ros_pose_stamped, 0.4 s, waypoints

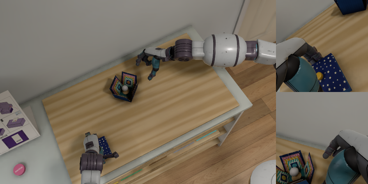R 928 -12 139, 1 57 -82, 100 -1 0, 54, tips 22 7 153, 22 109 155, 9 54 93. L 765 395 36, -1 0 -100, -98 20 1, 101, tips 22 1 155, 34 -121 156, 9 -119 154. Base. Camera 310 350 1342, 40 -20 -90, -59 -80 -9
right_pose: {position: {x: 0.9279, y: -0.0121, z: 0.1389}, orientation: {x: -0.679, y: -0.671, z: -0.214, w: 0.209}}
right_gripper: {position: 0.0545}
right_thumb: {thumb_x: 0.0217, thumb_y: 0.0068, thumb_z: 0.1534}
right_index: {index_x: 0.0215, index_y: 0.1093, index_z: 0.1548}
right_middle: {middle_x: 0.0087, middle_y: 0.0541, middle_z: 0.0933}
left_pose: {position: {x: 0.7646, y: 0.3953, z: 0.0364}, orientation: {x: 0.634, y: -0.774, z: -0.004, w: 0.003}}
left_gripper: {position: 0.1009}
left_thumb: {thumb_x: 0.0218, thumb_y: 0.0015, thumb_z: 0.1547}
left_index: {index_x: 0.0335, index_y: -0.1205, index_z: 0.1557}
left_middle: {middle_x: 0.0093, middle_y: -0.1190, middle_z: 0.1544}
base: {forward: 0.0000, left: 0.0000, turn_left: 0.000}

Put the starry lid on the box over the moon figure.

right_pose: {position: {x: 0.9278, y: -0.0122, z: 0.1390}, orientation: {x: -0.679, y: -0.671, z: -0.214, w: 0.208}}
right_thumb: {thumb_x: 0.0217, thumb_y: 0.0066, thumb_z: 0.1534}
right_index: {index_x: 0.0215, index_y: 0.1094, index_z: 0.1548}
left_pose: {position: {x: 0.7650, y: 0.3954, z: 0.1036}, orientation: {x: 0.634, y: -0.774, z: -0.004, w: 0.003}}
left_gripper: {position: 0.0851}
left_thumb: {thumb_x: 0.0214, thumb_y: -0.0017, thumb_z: 0.1551}
left_index: {index_x: 0.0335, index_y: -0.1199, index_z: 0.1557}
left_middle: {middle_x: 0.0093, middle_y: -0.1135, middle_z: 0.1544}
base: {forward: -0.0001, left: 0.0000, turn_left: 0.000}
